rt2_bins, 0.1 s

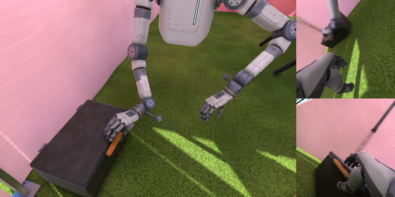R 532 -188 146, 67 -38 -64, 59 -25 77, 61, tips 15 9 124, 21 85 125, 4 85 126, -13 85 122, -28 87 110. L 298 208 158, 25 8 -97, -35 94 -1, 57, tips 15 -10 124, 21 -83 125, 4 -83 126, -12 -83 122, -28 -85 109. Camera 905 53 760, -72 -19 -67, -26 96 1

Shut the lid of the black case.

0 123 129 129 128 128 128 94 128 128 128 128 128 128 128 128 128 128 128 128 128 128 128 128 128 128 128 128 128 103 128 128 128 128 128 128 128 128 128 128 128 128 128 128 128
